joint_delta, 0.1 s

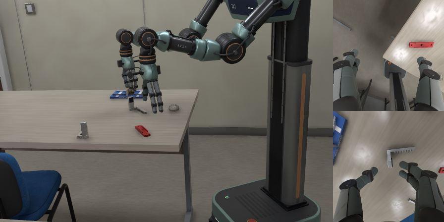R joints 28 8 76 7 -105 -100, 560 -296 867, -1 0 -100, -13 99 0, 47, tips 0 -33 145, 12 32 147, -12 32 147. L joints 38 -10 70 -9 -108 94, 598 157 925, 0 0 -100, 0 -100 0, 126, tips 0 75 145, 12 -74 147, -12 -74 147. Torso joints 772. Base. Camera 987 1446 1366, -31 -89 -33, -94 35 -6

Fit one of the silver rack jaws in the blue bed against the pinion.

R501489482489517468501t500500500m500500500 Li500500500m500500500 B500500500
